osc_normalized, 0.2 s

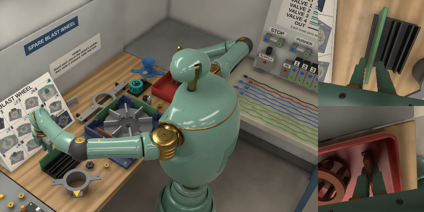R 259 -512 14, 1 1 -100, -99 13 -1, 8. L 600 335 84, -1 -1 -100, -99 12 1, 22. Base. Camera -313 1114 1438, 31 -66 -69, -88 -47 5

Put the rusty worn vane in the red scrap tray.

[0.000, 0.001, -0.022, 0.000, 0.000, 0.000, 1.00, 0.000, 0.000, 0.000, 0.000, 0.000, 0.000, 0.61, 0.000, 0.000, 0.000]
